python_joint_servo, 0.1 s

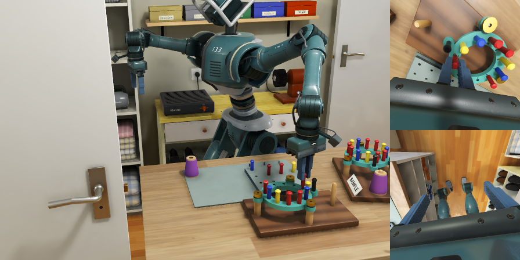R joints 102 27 -87 98 -78 97 -107, 437 -73 240, 0 0 -100, 0 -100 0, 110. L joints 22 120 -71 76 -46 59 47, 165 720 128, 0 0 -100, 99 13 0, 14. Torso joints 413. Base. Camera 859 1546 673, -36 -86 -36, -92 40 -3
right.servo_j([1.782, 0.467, -1.519, 1.715, -1.361, 1.687, -1.875])
right.gripper.move(0.110)
left.servo_j([0.379, 2.089, -1.231, 1.333, -0.799, 1.033, 0.826])
left.gripper.move(0.014)
torso.move(0.413)
base.move(0.000, 0.000, 0.000)

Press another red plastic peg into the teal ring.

right.servo_j([1.782, 0.466, -1.519, 1.714, -1.361, 1.687, -1.875])
left.servo_j([0.377, 2.073, -1.244, 1.335, -0.802, 1.010, 0.828])
left.gripper.move(0.000)
